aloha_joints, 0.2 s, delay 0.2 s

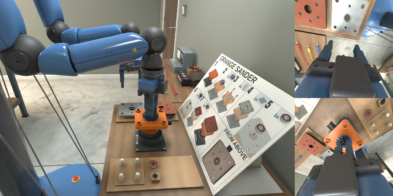R joints -7 11 90 0 -101 40, 500 -162 117, 0 0 -100, -54 -84 0, 15. L joints -19 5 95 0 -100 -73, 445 89 103, -1 0 -100, -100 4 1, 68. Torso joints 831. Base. Camera 424 -671 443, 11 87 -47, 99 -11 2
[-0.333, 0.087, 1.654, 0.002, -1.748, -1.281, 0.72, -0.128, 0.191, 1.566, -0.002, -1.760, 0.692, 0.16, 0.831, 0.000, 0.000, 0.000]

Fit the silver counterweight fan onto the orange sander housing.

[-0.334, 0.087, 1.653, 0.002, -1.746, -1.281, 0.72, -0.128, 0.190, 1.569, -0.002, -1.762, 0.692, 0.27, 0.831, 0.000, 0.000, 0.000]
